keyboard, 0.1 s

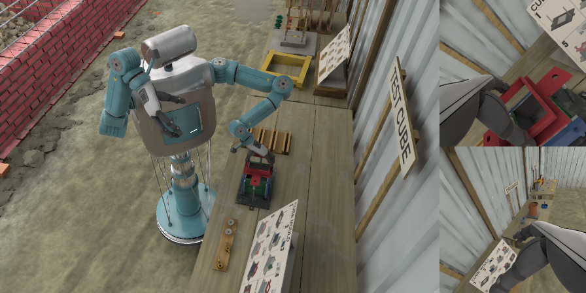R -134 673 747, 75 65 9, -6 22 -97, 96, tips 15 -12 123, 21 106 124, 4 106 125. L 160 1234 1034, 4 100 4, -97 2 25, 96, tips 15 12 123, 22 -111 122, 4 -109 124. Base. Camera 1421, -2 73 68, 100 2 0

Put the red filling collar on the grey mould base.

L> f1 x4
